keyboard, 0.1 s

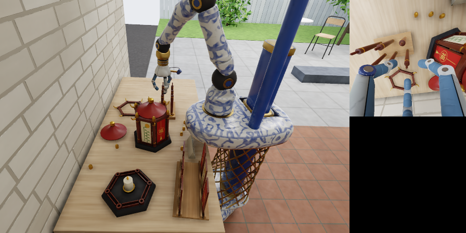R -43 560 1014, 1 100 1, -65 1 -76, 52, tips 0 -34 147, 29 17 147, -29 17 147. Base. Camera 765, 3 60 80, 100 -4 0

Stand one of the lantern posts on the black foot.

> a1 f7 w1 x10 thumb 0 3 0 index -3 -2 0 middle 3 -1 0
